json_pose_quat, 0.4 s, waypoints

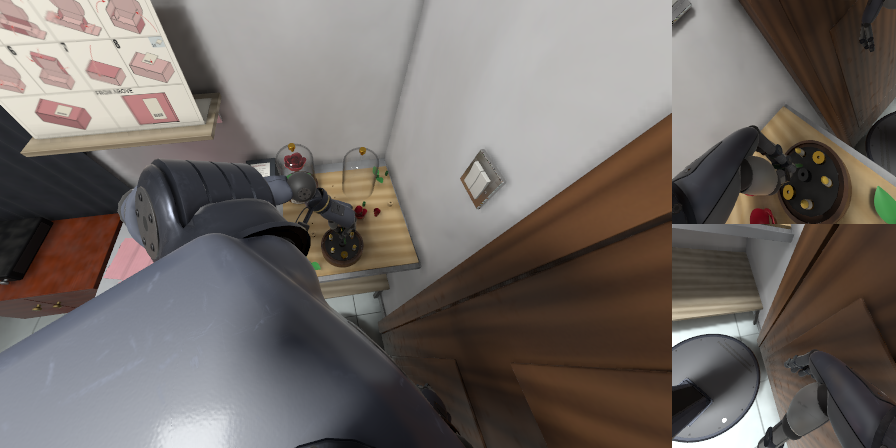R 153 -164 808, -43 0 -90, 89 15 -43, 96, tips 15 -12 123, 21 106 124, 4 106 125, -13 107 122, -28 104 102. L 310 291 912, 0 0 -100, -69 73 0, 0, tips 14 -45 123, 24 -49 125, 6 -52 125, -10 -42 58, -22 -41 52. Base. Head 51 60. Camera 92 52 1538, 31 38 -87, 77 -63 0
{"right": {"position": [0.153, -0.164, 0.808], "rotation": [0.168, -0.637, -0.738, 0.143], "gripper": 0.096, "thumb": [0.015, -0.012, 0.123], "index": [0.021, 0.106, 0.124], "middle": [0.004, 0.106, 0.125], "ring": [-0.013, 0.107, 0.122], "little": [-0.028, 0.104, 0.102]}, "left": {"position": [0.310, 0.291, 0.912], "rotation": [0.001, -0.370, 0.929, 0.000], "gripper": 0.000, "thumb": [0.014, -0.045, 0.123], "index": [0.024, -0.049, 0.125], "middle": [0.006, -0.052, 0.125], "ring": [-0.010, -0.042, 0.058], "little": [-0.022, -0.041, 0.052]}, "base": [0.000, 0.000, 0.000], "head": [0.885, 1.051]}

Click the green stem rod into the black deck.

{"right": {"rotation": [0.167, -0.639, -0.738, 0.140]}, "left": {"position": [0.310, 0.294, 0.910], "thumb": [0.016, -0.050, 0.122], "index": [0.023, -0.046, 0.125], "middle": [0.006, -0.050, 0.124], "little": [-0.021, -0.041, 0.052]}, "head": [0.883, 1.050]}
